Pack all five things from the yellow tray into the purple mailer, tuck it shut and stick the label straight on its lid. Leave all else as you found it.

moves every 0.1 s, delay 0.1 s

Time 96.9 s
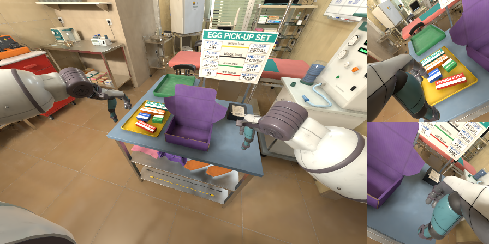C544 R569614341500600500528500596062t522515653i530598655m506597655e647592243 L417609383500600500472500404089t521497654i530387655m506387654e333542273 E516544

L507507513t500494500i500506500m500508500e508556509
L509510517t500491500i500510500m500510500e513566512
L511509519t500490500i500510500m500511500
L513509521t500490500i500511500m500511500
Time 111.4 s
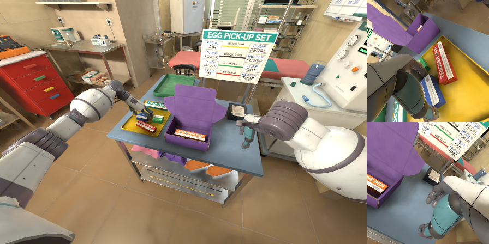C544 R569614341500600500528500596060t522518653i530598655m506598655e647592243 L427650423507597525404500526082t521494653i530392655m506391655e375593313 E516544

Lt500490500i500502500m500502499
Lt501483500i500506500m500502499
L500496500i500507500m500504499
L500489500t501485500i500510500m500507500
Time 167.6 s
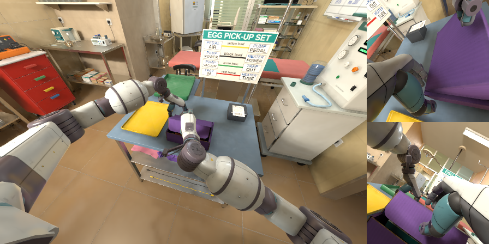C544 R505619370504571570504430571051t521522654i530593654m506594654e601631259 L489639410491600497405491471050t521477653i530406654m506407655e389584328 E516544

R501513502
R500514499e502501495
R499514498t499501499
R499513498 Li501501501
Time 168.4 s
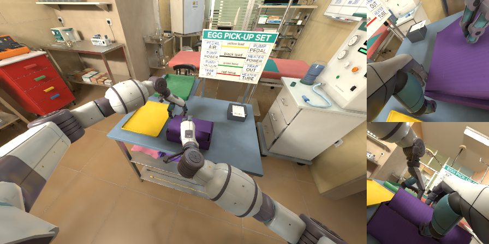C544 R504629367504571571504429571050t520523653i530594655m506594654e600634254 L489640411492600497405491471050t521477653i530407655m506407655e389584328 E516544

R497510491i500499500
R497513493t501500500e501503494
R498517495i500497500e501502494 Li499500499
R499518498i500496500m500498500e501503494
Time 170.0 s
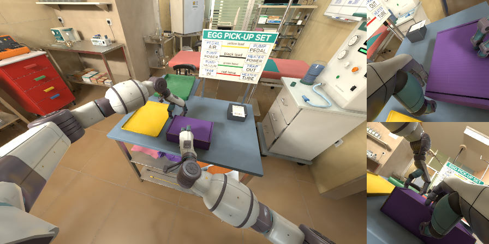C544 R502641364504570571504429570049t521523653i531592654m506594655e600637248 L489640410491600497405491471050t521477653i529407654m506407655e389584328 E516544

hold
hold
hold
R499491494t500503500i499496500 L497488505500499500500t500497500i500502500m500504500
R498479489t500506500i499493500m500499500e502498502 L495475509t500496500i500504500m500505500
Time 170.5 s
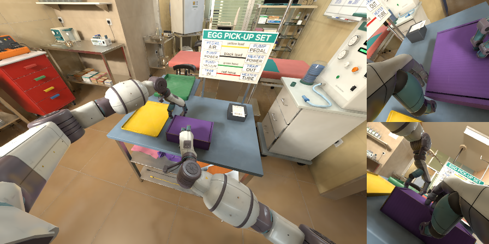C544 R502640363504571571504429570050t521523653i530593655m506593655e600638248 L488639410491600497405491471049t521477653i529407654m506407655e389583328 E516544

R505465494501501500500t500509500m500501500e505492508 L493468508t500496500m500505500
R515459503502502499500t500509500i500494500m500501500e509489511 L492471504500502499500t500496500i500504500m500505500
R529467513504503499500t500503500i500494500e517486507 L491475498500508498500t500497500i500504500m500505500
R540481520504503499500t500502500e524485499 L490480492500514497500t500497500m500505500
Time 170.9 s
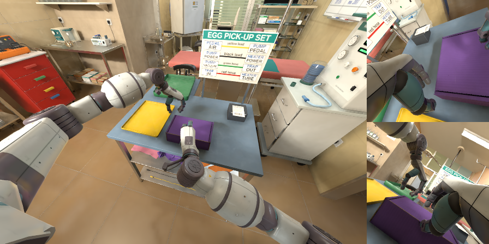C544 R507625362506569572505427569037t521532653i530585655m506594655e604633251 L485626413493600498404492473039t521472653i529412654m506413655e387578329 E516544

R547494523504503500500m500498500e528486492 L489481489500517497500t500497500i500504500m500505500
R549499522504503500500t501510498i500493498m500495499e528486489 L488481487500518497500t500496500i500504500m500505500
R549502522504503499500t500501500i501500500m500497500e526487488 L488482486500519497500m500505500
R549501522505503499500i500501500m500495500e523487489 L489482487499518497500t500496500i500504500m500505500
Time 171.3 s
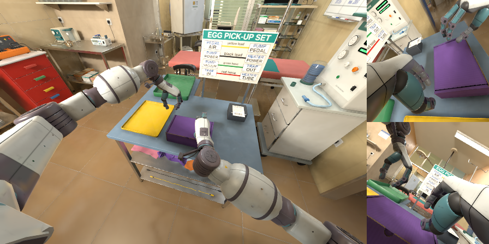C544 R527623372510565576507424564027t522537652i530578654m506591654e616627247 L480618408497600500400497498030t522469653i529417654m506419655e384576328 E516544

R549503522505503499500t499497501i500504501m500496500e521488489 L493489492499511499500t500496500i500504500m500505500
R550502523504503499500m500495500e519488491 Lt500496500m500505500
R549502523504503500500m500495500e517488492 Lt500496500i500504500m500505500
R549502522504504500500m500496500e514489493 Lt500496500i500504500m500505500
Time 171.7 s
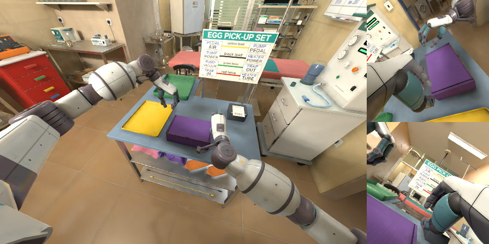C544 R549623382514560579509420559029t521534653i530582655m506586654e625622243 L478614405499600501401498512021t522464653i529421654m506425655e383575328 E516544

R549502522504504499500t501509498i500494498m500498499e512491494 Lt500496500
R549502522504503499500t500499500i501500500m500498500e511492495 Lt499496500i500504500
R549503522504503499500t500498500i500501500e509493496 Lt499496500i500504500
R548504522505503499500m500499501e506494498 Lt500496500i500504500
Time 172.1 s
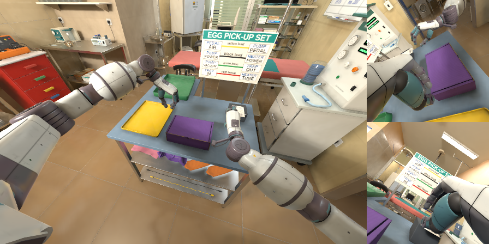C544 R570624392518555582511416554023t522538652i530579654m506582654e630618241 L478614405498600500401498511012t522460653i529426654m506430655e384575328 E516544

R543512521504503500500e501499499 Lt500496500i500504500
R535522519503503500500e496504501 Lt500498500i500501500m500501500
R523531515e491509502 Lt501493498i500504499m500503499
R512533511e489510502 Lt500498500i501501500m499500500
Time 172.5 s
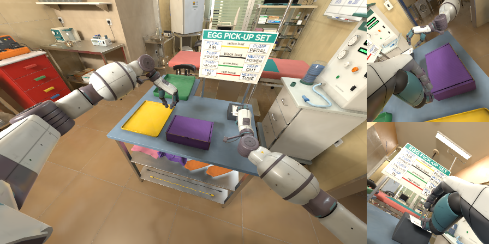C544 R588631401522551583513414549027t521534653i530582654m506582655e628619241 L478614405498600500401498511006t521456653i529429654m506430655e383575328 E516544

R504522505e492507502 Lt500497499i500502499m500501499
Lt499503501i500499501m500498500
R500501499 Lt499501501
hold
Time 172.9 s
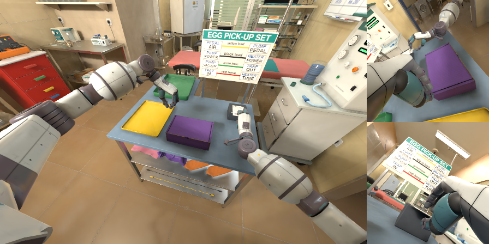C544 R590638403522550584513414549027t521534653i530582654m506582655e627620241 L478614405498600500401498511003t522454653i530430654m506431654e384575328 E516544

R500500502
R502500508
R504500514
R503500515
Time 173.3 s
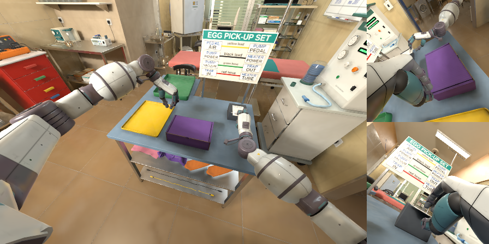C544 R590638405522550583513414549027t521534653i530582654m506582655e625621244 L478614405498600500401498511004t521454654i530430655m506429654e384575328 E516544

R503500512
R503500510
R503499509
R501499506
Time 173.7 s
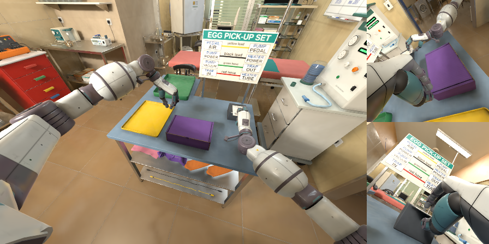C544 R592638410522550583513414549027t521534653i530582654m506582655e623621247 L478614405498600500401498511004t521454654i530430655m506429654e384575328 E516544

hold
hold
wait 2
Rt500501500i500499500m500498500
Rt500504500i500496500m500495500
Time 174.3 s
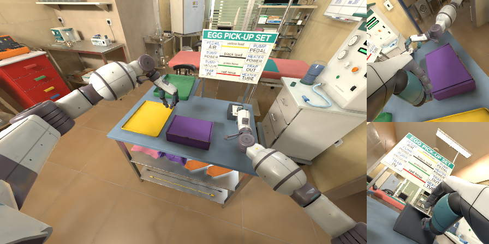C544 R592638411522550583513414549027t521534653i530582654m506581655e623621248 L478614405498600500401498511004t521454654i530430655m506429654e384575328 E516544

Rm500495499
Rt500504500i500495500m500494499
Rt500503500i500495500m500495500
Rt500503500i500495500
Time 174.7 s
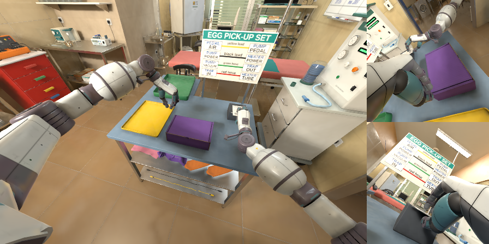C544 R592638411522550583513414549016t521539653i530576655m506574654e623621247 L478614405498600500401498511004t521454654i530430655m506429654e384575328 E516544

Rt500503500i500495500m500496500
Rt500503500i500495500m500495500
Rt500503500i500495500m500495500
Rt500503500i500495500m500495500
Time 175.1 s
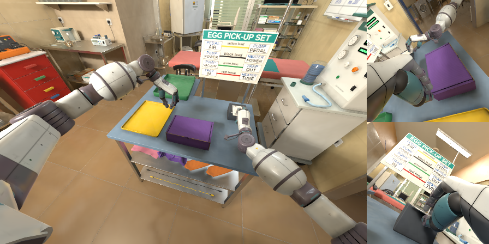C544 R592638411522550583513414549007t522542653i530570655m506569655e623621247 L478614405498600500401498511004t521454654i530430655m506429654e384575328 E516544

Rt500503500i500495500m500495500
Rt500504501i500495500m500499500
Rt500502500i500498499m500499499
Rt500506498i500496498m500498498
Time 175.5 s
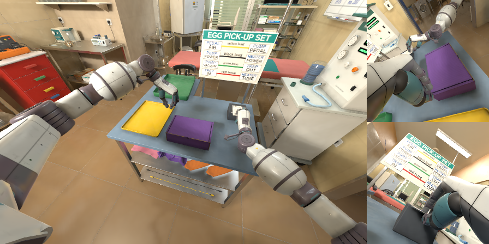C544 R592638411522550584513414549003t522544654i530567655m506567655e623621248 L478614405498600500401498511004t521454654i530430655m506429654e384575328 E516544

Rt501510496i500494497m500496498
Ri500493497
R500500500t501508497i499491497m500494498
R500495499e505496500
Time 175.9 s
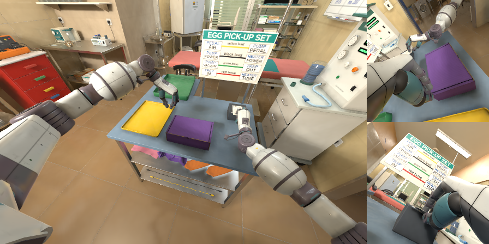C544 R592638411522550584513413548000t522548652i530567654m505567654e623620248 L478614405498600500401498511004t521454654i530430655m506429654e384575328 E516544

R499488498e507493500
R499482495500500500500m501495498e508493498
R498477492t500507498e510492496
R498469491e513489496
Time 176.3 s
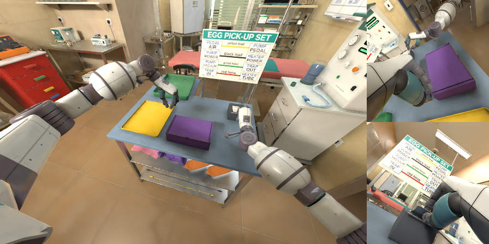C544 R592631409522550584513413548000t522548652i529564654m506564654e627617247 L478614405498600500401498511004t521454654i530430655m506429654e384575328 E516544

R496462490e514487496
R491461488e513487497
R483465486e509490498
R470475484e500499502
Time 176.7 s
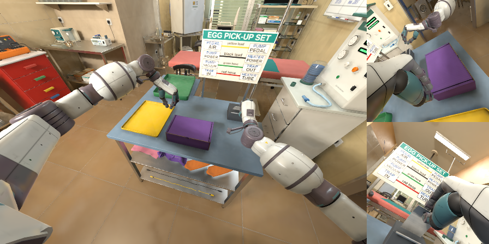C544 R587615404522550584513413548000t522548652i529564654m506564654e632612246 L478614405498600500401498511004t521454654i530430655m506429654e383575328 E516544

R458486484e491507506
R451496484e484514509 L499501500
R450498486500501500500e480515510
R450501486e477517511
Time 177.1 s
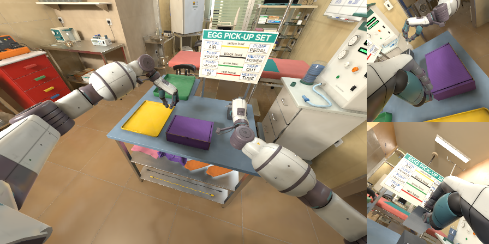C544 R568611397522550583513414549000t522548652i529564654m506564654e626617249 L478614405498600500401498511004t521454654i530430655m506429654e383575328 E516544

R449501485e475517511
R449502485e473517511
R450499486500501500500e471516512
R450500485e470517512
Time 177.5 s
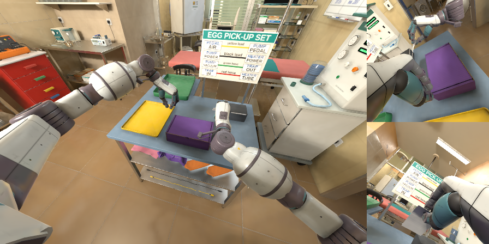C544 R546611391523550583514414548000t522548652i529564654m506564654e614624254 L478614406498600500401498511004t521454654i530430655m506429654e383575328 E516544

R450502485e468517512
R450501485e467516512
R450499485500501500500e465514512
R450502485e463514510
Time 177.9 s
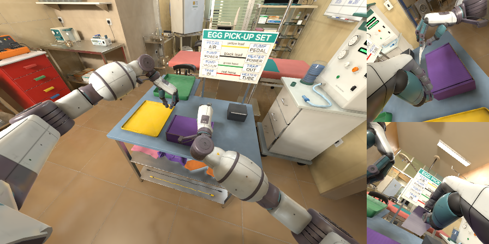C544 R524611384524550583514414548000t522548652i529564654m506564654e600631259 L478614405498600500401498511004t521454654i530430655m506429654e383575328 E516544

R453505485e465514507
R467512487e476512501
R483515491e488509496
R494517493e496506493
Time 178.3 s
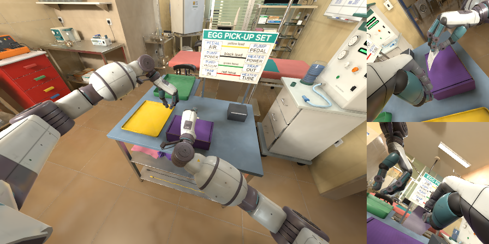C544 R509615379524550583514414548000t522548652i529564654m506564654e590636260 L478614405498600500401498511004t521454654i530430655m506429654e384575328 E516544

R498517494500500500500e499505492
R500511497
R499504499
hold
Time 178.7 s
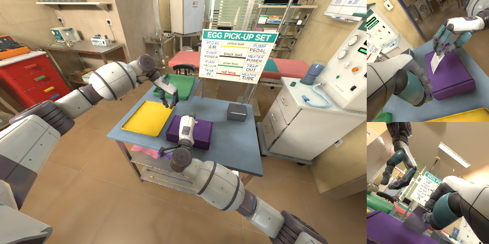C544 R509620377524550583514413548000t522548652i529564654m506564654e589638258 L478614405498600500401498511004t521454654i530430655m506429654e383575328 E516544

hold
hold
hold
R500499500
hold
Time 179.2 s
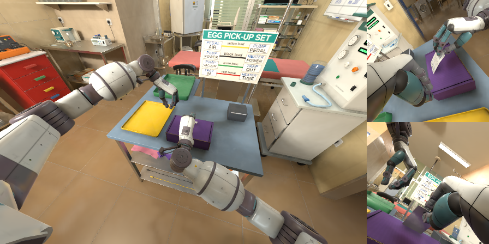C544 R509620377524550583514414548000t522548652i529564654m506564654e589638257 L478614405498600500401498511004t521454654i530430655m506429654e383575328 E516544

hold
hold
R500504499500502499500 L518503495
R500509498500503499500 L536506489
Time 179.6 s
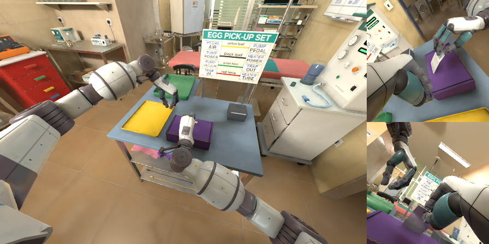C544 R509620377526550583514413548000t522548652i529564654m506564654e589638258 L481615405498600500401498511004t521454654i530430655m506430654e385576328 E516544

R499511497 L545508486e518506509
R500510497 L544508486e518504509
R500511496 L543508485
R499511496 L540510485
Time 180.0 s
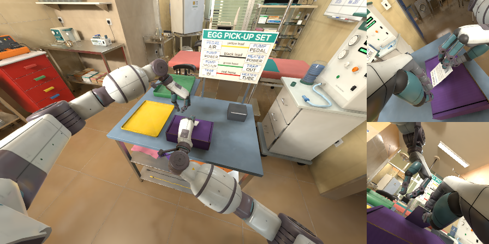C544 R508625375527550582515413548000t522548652i529564654m506564654e587640255 L500618399498600500401498511004t521454654i530430655m506429654e393578332 E516544

R499510496 L532511486
R499509497e501501498 L523512489
R499506498e501499499 L516513490
L513514490
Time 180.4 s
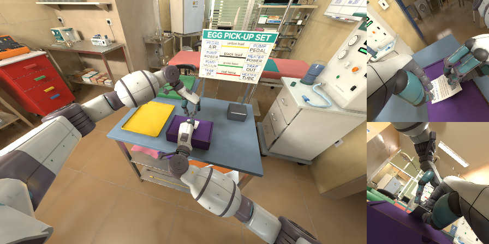C544 R508629374527550582515413548000t522548652i529564654m506564654e587640254 L511623393498600500401498511004t521454654i530430655m506429654e398582333 E516544

L509513493
L505514496
L501512499
L500511500
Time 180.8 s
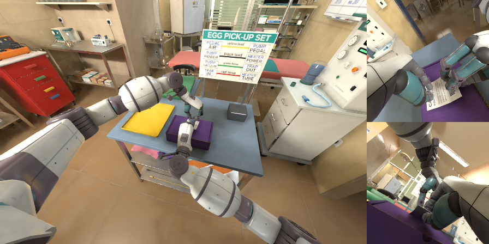C544 R508629374527550582515413548000t522548652i529564654m506564654e587640254 L513629391498600500401498511004t521454654i530430655m506429654e400585333 E516544

L500507500
hold
hold
L499501500
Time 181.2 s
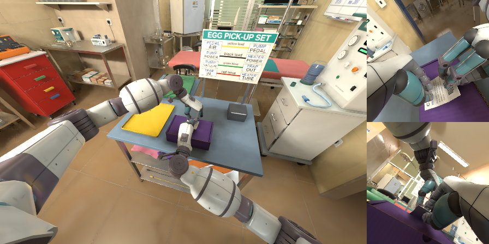C544 R508629374527550582515413548000t522548652i529564654m506564654e587640254 L514631391498600500401498511004t521454654i530430655m506429654e400586332 E516544

Rt499507498 L499503500
L500505500
L500507500
L500507500
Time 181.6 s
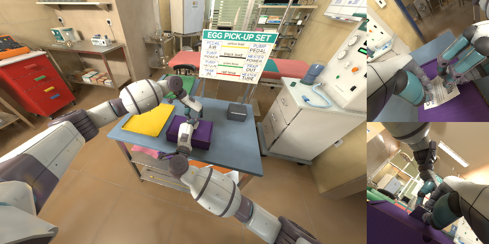C544 R508629374527550582515413548000t522548652i529564654m506564654e587640254 L514633391499600500401499511004t521454654i530431655m506429654e400587332 E516544

L499508500
L499509500
hold
Lt500500499
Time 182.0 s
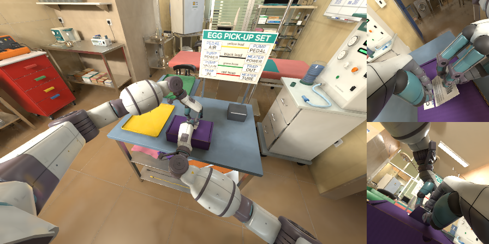C544 R508629375527550582515413548000t522547652i529564654m506564654e587640255 L514633392499600500401499511004t521454654i530430655m506430654e400587332 E516544

Li501499499
Li501499500
Rt499506498i500495498 Lt501500500i501498500
R500498501t500502500i500498500m500499500 L499509500
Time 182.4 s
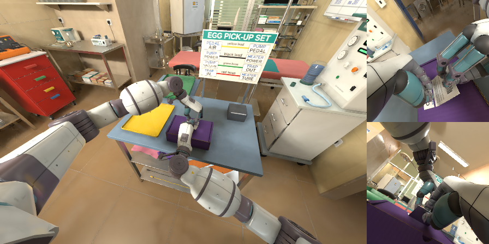C544 R508629374527550582515413548000t521547652i529564654m506564654e587640254 L514633392499600501401499511004t521455653i530430654m506430654e400587332 E516544

Rt500499500i500501500m500501500 L499510500t501497499i500501499
R501497501 Lt501493498i499503499m500501500
R501497502t500499500i500501500m500501500 Lt501491497i499505498m500502499
R500497502i500502500m500502500 Lt501490497i499505499m500503499
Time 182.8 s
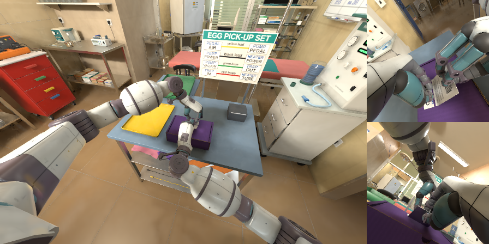C544 R508628375527550582515413548000t522545653i529565654m506565654e587640255 L513633392498600501401498511001t522453652i530433653m506431653e400587332 E516544

R500498501t500497500i500504500m500504500 Lt501490497
R501497501t500492500i500509500m500509500
R501497502t500487499i500513500m500513500 Lt501493498
R501497502t500486499i500512500m500512500 L502509500t501494499
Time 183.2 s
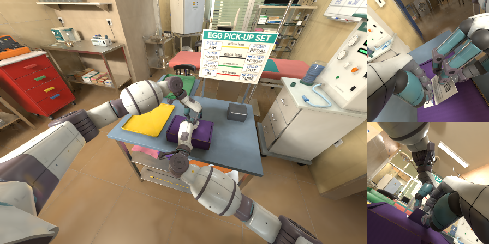C544 R508627375527550582515413548016t522537653i529573654m506574654e587640255 L513633392498600501401498511000t522450651i529435653m506433653e400587332 E516544

R501498502499500501500t500488500 Lt501495499i501500500m500499501
R501499502494500502500t500493500i501504501 L501510500t500496499
R501500502488500503500 Lt500497499
R501501502485500504500t499500500e495499507 Lt500498500i500499501
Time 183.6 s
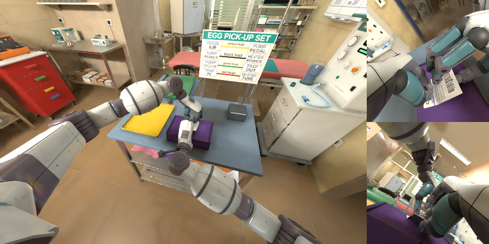C544 R508627376526558578517418555035t522526653i530581655m506581654e586640256 L513633392498600501401498511000t522450652i530434653m506433653e400587332 E516544

R500501502485500505500t499502500 Lt500499500
R500500501485500505500t499503500 Lm500498501
R500500501485500504500t499503500 Li500498500
R500500500490500502500t499502500 L501510500t500500501i500497501
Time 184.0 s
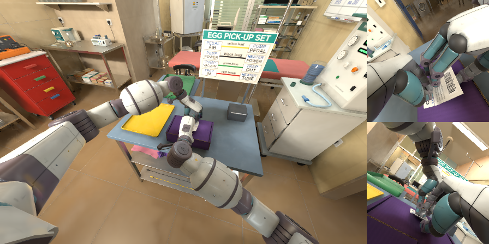C544 R508628376521574563522433571032t522529653i530581655m506581654e583640259 L513633392498600501401498511000t522451652i530435653m506433653e400587332 E516544

R499500499t499502500 Lt500501501
R499500498
R499501498e502499501 Li500498501
Rt500501501 Lt499502501m500498501
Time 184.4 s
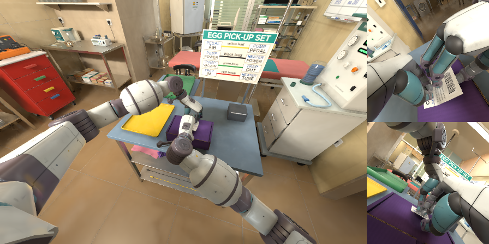C544 R508628375521576561522435573030t521531653i530581655m506581654e583639260 L513633392498600501401498511000t522451652i530433654m506432653e400587332 E516544

Rt500502501 Li500497501
Rt500503500
Rt500503500
hold
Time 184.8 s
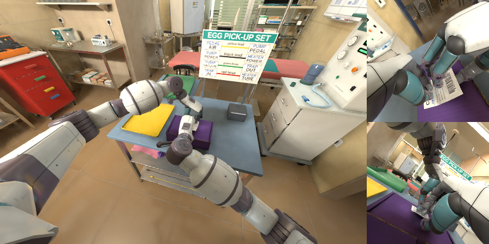C544 R508628375521576561522436573027t521534653i530581655m506581654e583639260 L513633392498600501401498511000t522451653i530433654m506431654e400587332 E516544

Rt500501500
hold
R501502503
Lt500503501
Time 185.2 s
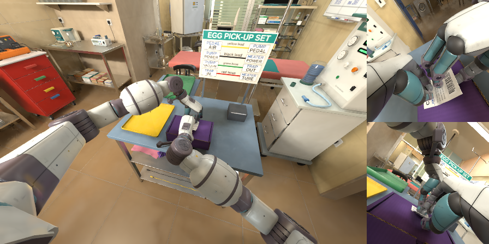C544 R508628375521576561522436573026t521535653i530581655m506581654e583639260 L513633392498600501401498511000t522451653i530433654m506431654e400587332 E516544

hold
hold
R499501496
R497501491
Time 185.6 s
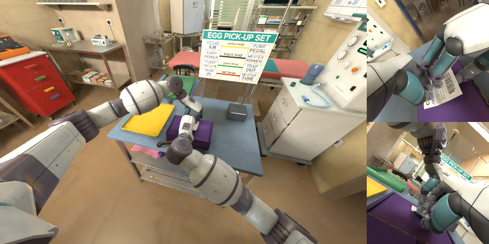C544 R508628374521576561522436573026t521535653i530581655m506581654e583639259 L513633392498600501401498511000t522451653i530433654m506431654e400587332 E516544

R496501489
R496500488
R494500480e500504492
R491501472500499501500e500506488
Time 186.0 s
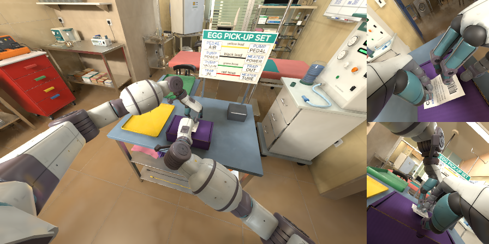C544 R506628367521576561522435573026t521535653i530581655m506581654e583641256 L514633392498600501401498511000t522451653i530433654m506431654e400587332 E516544

R489501468e499508485
R489502467e498509484
R489507468500499500500e498509483
R491514473e500509482
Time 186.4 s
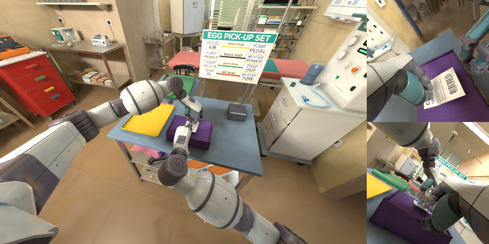C544 R501629353519576562522435573026t521535653i530581655m506581654e583645249 L514633392498600501401498511000t522451653i530433654m506431654e400587332 E516544

R495525486e502507484
R499533500e504504487
R502534508499500500500e504502490
R504528510e504501494
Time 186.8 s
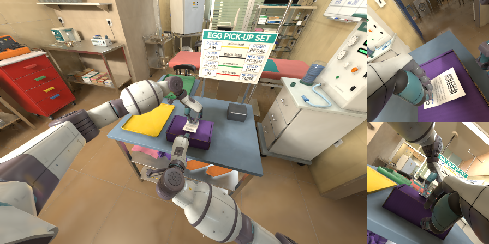C544 R500641350519576562521435573026t521535653i530581655m506581654e583647243 L514633392498600501401498511000t522451653i530432654m506431654e400587332 E516544

R504517512e504499499
R504509512e502499503
R502503509
hold
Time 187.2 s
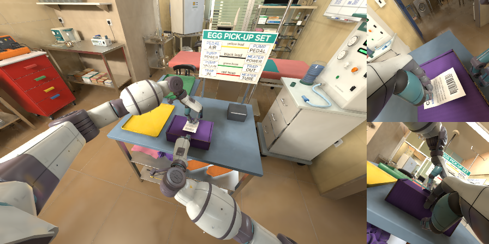C544 R501646354519576562521436573026t521535653i530581655m506581654e584647244 L513633392498600501401498511000t522451653i530432654m506431654e400587332 E516544

hold
hold
hold
hold
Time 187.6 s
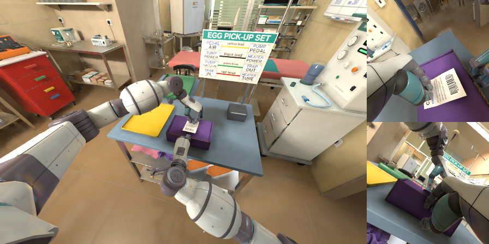C544 R501645354519576562521436573026t521535653i530581655m506581654e584647244 L514633392498600501401498511000t522451653i530432654m506431654e400587332 E516544

L499508498
L499507496
L497506491
Rm500501501 L495505486
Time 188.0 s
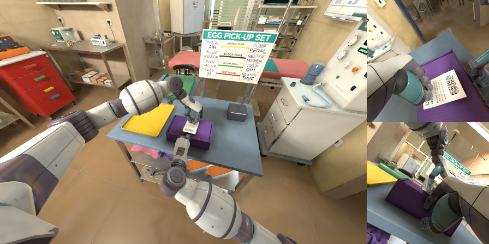C544 R501645353519576562521436573026t521535653i530581655m506580654e584647243 L513633390498600501401498511000t520452653i530432654m506431654e398587331 E516544

L494505484
L495505483
L495505484t501501500
Rm499502501 L495505484
